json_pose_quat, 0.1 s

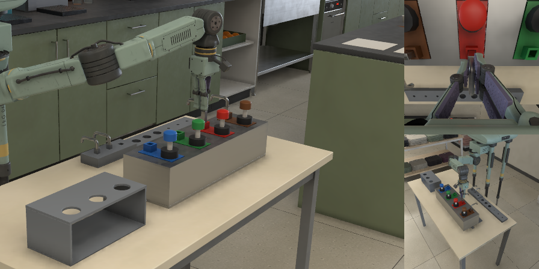R 660 438 192, 0 0 -100, 0 -100 0, 9. Base. Camera 1716 -1182 753, -52 79 -32, 83 56 5
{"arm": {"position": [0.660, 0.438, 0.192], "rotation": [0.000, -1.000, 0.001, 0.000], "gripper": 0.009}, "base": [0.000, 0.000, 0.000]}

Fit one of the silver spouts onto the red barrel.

{"arm": {"position": [0.660, 0.438, 0.187], "gripper": 0.000}}
